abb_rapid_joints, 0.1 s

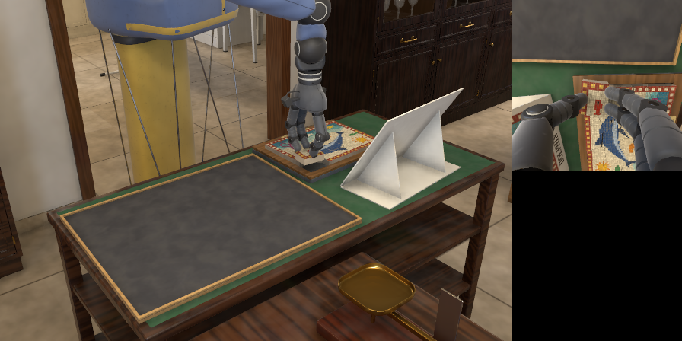R joints 96 48 -115 99 -69 0 -17, 755 -353 82, -1 -1 -100, -92 38 0, 27, tips 0 -26 177, 15 22 179, -15 24 179. Torso joints 771. Camera 1422 -1535 710, -51 73 -46, 82 57 -2
MoveAbsJ [95.6,47.9,-115.1,99.4,-69.3,0.1,-16.9], vmax, fine, tool0;
g_MoveTo 27.2;
Set_thumb [0.0,-26.5,176.8];
Set_index [15.2,22.4,178.6];
Set_middle [-15.2,24.2,178.5];
Set_torso [770.6];

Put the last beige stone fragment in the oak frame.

MoveAbsJ [95.0,46.8,-115.4,99.1,-68.0,-0.7,-21.5], vmax, fine, tool0;
g_MoveTo 12.6;
Set_thumb [0.0,-13.1,172.6];
Set_index [15.2,12.1,175.3];
Set_middle [-15.2,13.8,175.4];
Set_torso [774.7];
